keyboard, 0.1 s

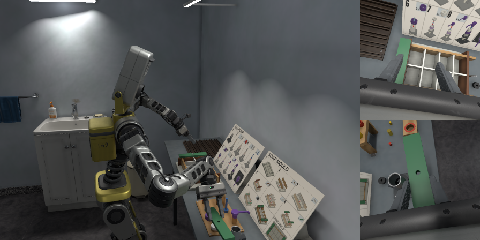R 139 663 895, 17 76 -62, -96 0 -27, 39. L 78 616 1593, 63 77 10, 16 0 -99, 66. Base. Camera 1620, 0 29 96, 100 0 0

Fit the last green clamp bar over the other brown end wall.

R> a1 w17 q3 x10
